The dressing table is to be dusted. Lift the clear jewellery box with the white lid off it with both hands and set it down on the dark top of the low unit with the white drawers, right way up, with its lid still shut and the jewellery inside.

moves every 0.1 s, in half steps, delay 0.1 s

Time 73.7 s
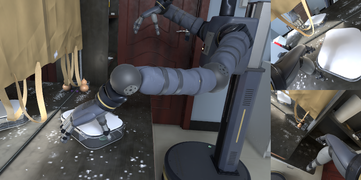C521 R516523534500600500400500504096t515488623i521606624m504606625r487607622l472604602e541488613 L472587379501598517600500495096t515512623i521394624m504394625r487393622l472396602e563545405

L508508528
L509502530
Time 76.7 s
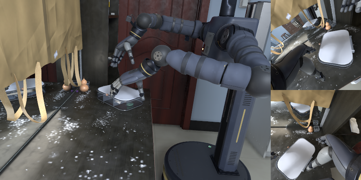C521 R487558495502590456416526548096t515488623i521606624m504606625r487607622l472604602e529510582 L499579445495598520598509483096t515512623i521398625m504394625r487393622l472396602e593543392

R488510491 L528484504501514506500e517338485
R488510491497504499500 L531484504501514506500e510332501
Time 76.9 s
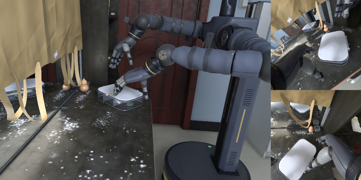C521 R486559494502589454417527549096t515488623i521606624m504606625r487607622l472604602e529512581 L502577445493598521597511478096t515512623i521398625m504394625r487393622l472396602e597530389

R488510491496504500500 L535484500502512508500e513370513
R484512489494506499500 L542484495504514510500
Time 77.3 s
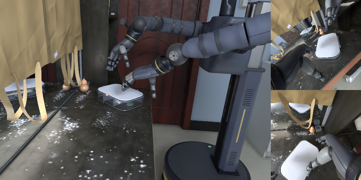C521 R482562491501587451419529551096t515488623i521606624m504606625r487607622l472604602e529514579 L510574445490597524593518467096t515512623i521398625m504394625r487393622l472396602e601501391

R483512487496506500500 L549494500505520511500
R484512489497506499500 L544500503505522511500
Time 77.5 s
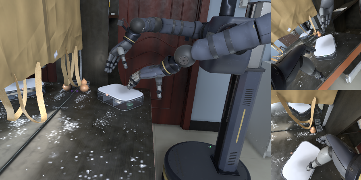C521 R480563490500586449420531552096t515488623i521606624m504606625r487607622l472604602e529515577 L516572445487596526590523462096t515512623i521398625m504394625r487393622l472396602e607498391

R485512491496504498500 L542504503503522512500
R485512491494504499500 L535508500504524514500
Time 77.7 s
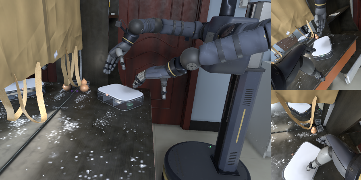C521 R478565488500586449422532553096t515488623i521606624m504606625r487607622l472604602e529516575 L521572445484594529585528455096t515512623i521398625m504394625r487393622l472396602e614502391

R485510491496504500500 L527512498504524514500
R488506491497504499500 L514512496504520510500
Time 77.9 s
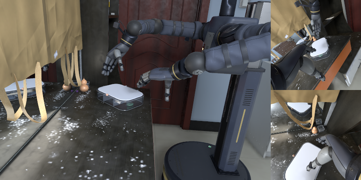C521 R476566487499585447422533554096t515488623i521606624m504606625r487607622l472604602e529517573 L524573445482593532579533448096t515512623i521398625m504394625r487393622l472396602e619507390

R492504495 L503512493502514508500
hold
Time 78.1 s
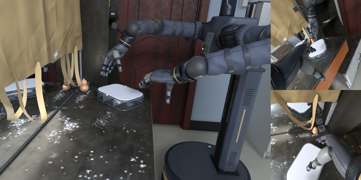C521 R475567486499584446423534555096t515488623i521606624m504606625r487607622l472604602e530518572 L525575444481592534574537444096t515512623i521398625m504394625r487393622l472396602e621510390

hold
hold
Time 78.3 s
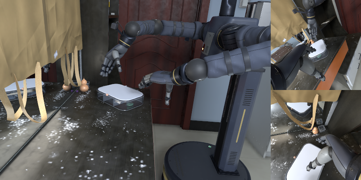C521 R475567486499584446423534555096t515488623i521606624m504606625r487607622l472604602e530518572 L525575444480591535573538443096t515512623i521398625m504394625r487393622l472396602e621512390

R500500500
hold
Lt504498501i500493498m500499500
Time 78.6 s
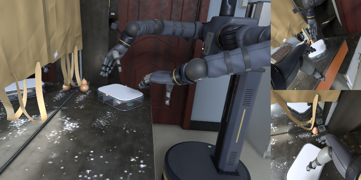C521 R475567486499584446423534555096t515488623i521606624m504606625r487607622l472604602e530518572 L525575444480592535573538443096t515512623i521398625m504394625r487393622l472396602e621512390

Lt525483503i503482492m500491499r499497499
Lt551449493i508468481m501473492r497485494l496495497
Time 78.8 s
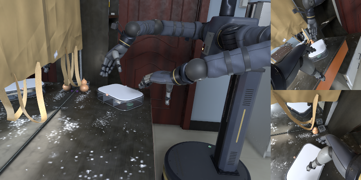C521 R475567486499584446423534555096t515488623i521606624m504606625r487607622l472604602e530518572 L525575444480592535573538443096t516512623i521397625m504394625r487393622l472396602e621512390

Lt553419473i511464473m501461483r494472486l489489491
Lt530418463i510474478m502466481r492470481l486483484
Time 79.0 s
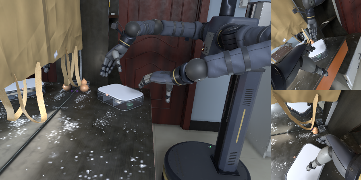C521 R475567486499584446423534554096t515488623i521606624m504606625r487607622l472604602e530518572 L525575444480592535573538443096t540496626i524384619m504383624r486389620l471395602e621512390

Lm501478482r493479483l486486484
Lm501488488r495485484l488491489
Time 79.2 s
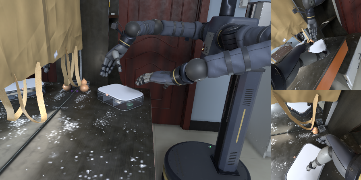C521 R475567486499584446423534554096t515488623i521606624m504606625r487607622l472604602e530518572 L525575444480592535573538443065t577439603i531363604m505356611r482367609l463387596e621512390

Lt494490494i501494493m500493492
Lt497496497l495497494
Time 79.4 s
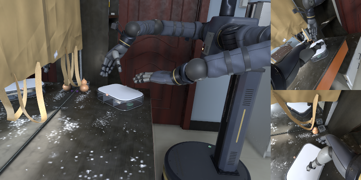C521 R475567486499584446423534554096t515488623i521606624m504606625r487607622l472604602e530518572 L525575444480592535573538443048t572416589i533360601m506347602r478357599l455380588e621512390

Li501494493m500499498
R500502500 L502506496500504500500i499506506m500508509r501510511l501505506
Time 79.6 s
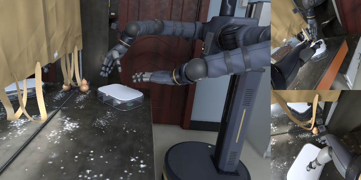C521 R475567486499584446423534554096t515488623i521606624m504606625r487607622l472604602e530518572 L525575444480592535573538443047t569413587i534357597m506344599r477352594l451378585e621512390

R499506498 L506516491498508501500i499510510m500514515r502513514l503511512
R500512496 L507522489495512503500m500515515r502513513
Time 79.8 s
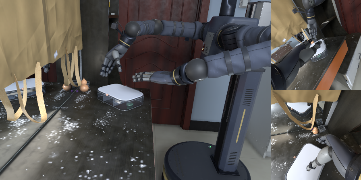C521 R475567486499584446423534554096t515488623i521606624m504606625r487607622l472604602e530518571 L525576444480592535572538442047t569412586i534357597m506345599r477354595l451378584e621512390

R500516496500498500500 L503524486495514503500i499506504m500517513r502517513l502509507
R499516498 L500526488497514502500i499505503m500521513r502520513l504514509
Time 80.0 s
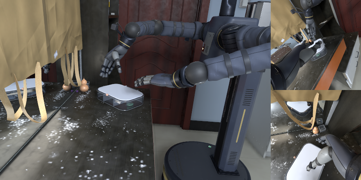C521 R475568486499584446423534554096t515488623i521606624m504606625r487607622l472604602e530519571 L526578443481592535570538439038t569412586i533365606m506353609r478362605l453385592e620513390

R498516501 L499526491497512502500i499505503m500510507r501509506l502505503
R500518500 L499524494495512503500i499506503m500510506r501509504l503509505
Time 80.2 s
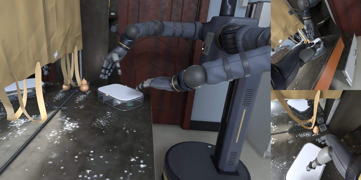C521 R475570485499584446423534554096t515488623i521606624m504606625r487607622l472604602e530520571 L526581441482592534565537434029t569412586i532371611m506367619r480375614l455392597e619515389

R500518500 L497522495495512503500i499507502l501505502
R500518500 L497522495497512502500i499508502m500505502
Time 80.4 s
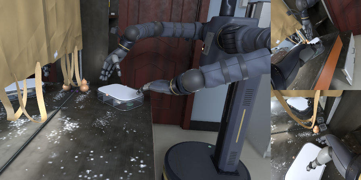C521 R475572485499584446423534554096t515488623i521606624m504606625r487607622l472604602e530521571 L526584440482593533562537430023t569412586i531377615m506372623r480380617l456396600e617516389

R500516500 L496520493497510502500t499499500i501492493m500501500r501504502
R500516500500498500500 L495518496497510502500t497498499i500503501m500505502r501507503l501505502
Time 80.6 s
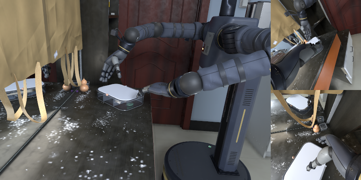C521 R475574485499584446423534554096t515488623i521606624m504606625r487607622l472604602e530522570 L526586439483593533558537427018t569412586i530382617m506376625r481384618l457401602e615517389

R500516500 L495518496497510502500t501500500m500500499r500500501l500501501
R501514502 L494516499497508502500t501501500i499508504m500499500r500498499
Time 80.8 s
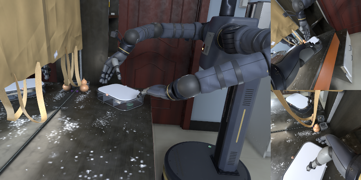C521 R475576485500584446422534553096t515488623i521606624m504606625r487607622l472604602e530523570 L525588439483593533555536424020t568412586i531376613m506377625r481387620l457402602e613518389

R500514500 L494514499497506502500m500498499
R500514500 L494514499497508502500m500499500
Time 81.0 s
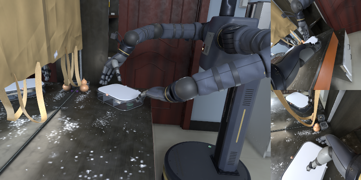C521 R475578485500584446422534553096t515488623i521606624m504606625r487607622l472604602e530524570 L524590439484593532552536422016t568412586i530384617m506378625r481386620l457403603e611518388

R500512500 L494514499497508502500
R501512502 L494514499498506501500
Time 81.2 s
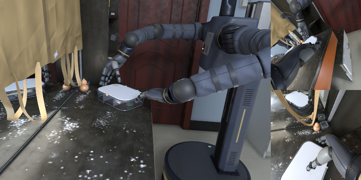C521 R475579485500584446422534553096t515488623i521606624m504606625r487607622l472604602e530525570 L524592438484594531549535420017t569412586i530384617m506377624r481385619l457402603e609519388

R501510502 L496512500498506501500
R500510500 L496510500498506501500
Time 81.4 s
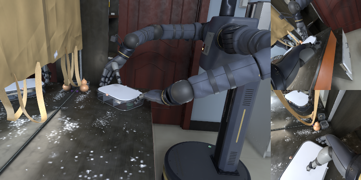C521 R475581485500584446422534553096t515488623i521606624m504606625r487607622l472604602e530526570 L523594438484594531547535419017t569413586i530384617m506377624r481385619l457402603e607520388

R500510500 L497508499497504499500
R500508500 L496508500498504501500
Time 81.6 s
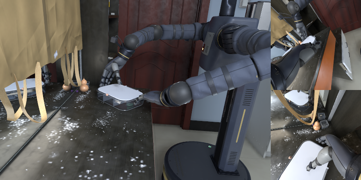C521 R475582485500584446422534553096t515488623i521606624m504606625r487607622l472604602e530526570 L523595438484594531545534418017t569413586i530384617m506377624r481385619l457402603e606520388

R502506499 L494506501498504501500
R506504494 L491504505
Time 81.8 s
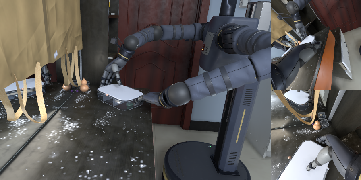C521 R475583485500584446422534553096t515488623i521606624m504606625r487607622l472604602e530527570 L522596438485594530544534417017t569413586i530384617m506377624r481385619l457402603e605521388

R511502491 L487500510
R513502490 L487500513
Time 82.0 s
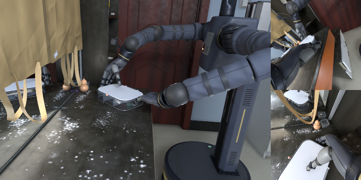C521 R475583485500584446422534553096t515488623i521606624m504606625r487607622l472604602e530527570 L521596439485594530543533416017t569413586i530384617m506377624r481385619l457402603e603521388

R513502487 L488500512
R512500488 L490496511
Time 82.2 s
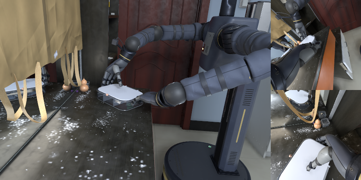C521 R476584483500584446422534553096t515488623i521606624m504606625r487607622l472604602e530527569 L520596440485594530543533416017t569413586i530384617m506377625r481385619l457402603e602522388

R511496491 L492492510
R509488492i500497501 L492488510r499498499
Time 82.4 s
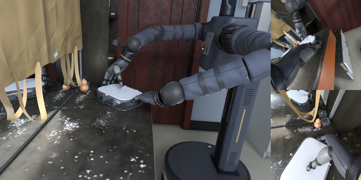C521 R477584483499584446423534554096t515488623i521608623m504609625r487608621l472604602e530527568 L519596441485594530543533416016t569413586i530384617m507380626r482386619l457402603e601522388

R507480493m500496501 L494480506m498494497r499496499
R507476493i500495502m500494501r500497501 L496472505m498492496r498494498
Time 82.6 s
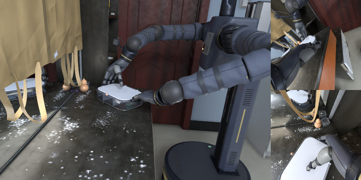C521 R477583482499584446423533554096t515488623i521610623m504610624r487609621l472604602e530526568 L518595441485594530543533416014t569413586i530384617m507383627r482389620l457402603e601522388

R507472493i500494502 L499468506m498490496r498492498
R507476493i500493503m500493502r500496501 L499474506m498489495r498491497
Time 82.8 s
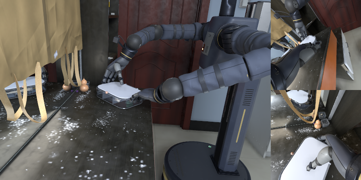C521 R477580482499585447423533554096t515488623i521610623m504610624r487609621l472604602e530525568 L518593441485594530543533416014t569413586i530384617m507383627r482389621l457402603e602522388

R507488493i500492503m500492502r500495501 L496484505m498488495r498490496
Ri500492503m500491502 Lm497489495
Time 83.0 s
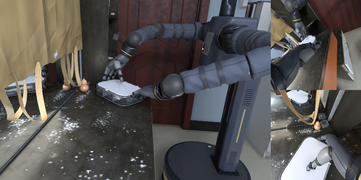C521 R477577483499585447423533554096t515488623i521609623m504610624r487609621l472604602e530523568 L519590441485594530543533416015t569413586i530384617m506381626r481388621l457402603e603521388

Ri500491503 L496496505m497488495r498490495
Ri500491503m500490501r500495502 Lm497488494r498490494
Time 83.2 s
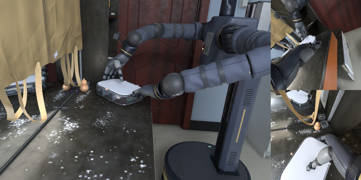C521 R477577483499585447423533554096t515488623i521609623m504610625r487608621l472604602e530523569 L518590441485594530543533416015t569413586i530384617m506381626r481388621l457402603e603521388

R518498498497500499500i500490503 L502494511501502502500m497487494r498490494
R531494509496502498500m500490501r501495502 L511492521501504502500r498490495
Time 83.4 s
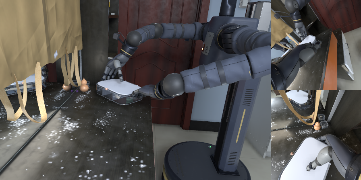C521 R477577483499585447423533554096t515488623i521608623m504609625r487608621l472604602e530523569 L518590441485594530543533416016t569413586i530384617m506380626r481387620l457402603e603521388

R546492526496504498500i500490503m500490502 L522488536500506500500m497487494r498490495
R559488543498506497500 L530484549500510500500m497487493
